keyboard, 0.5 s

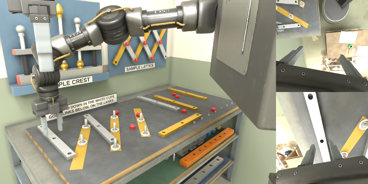R -310 363 681, 0 100 0, 73 0 68, 42. L -168 56 374, 0 100 0, 41 0 -91, 110. Camera 433, 0 30 95, 100 -1 0

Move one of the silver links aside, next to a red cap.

R> f29
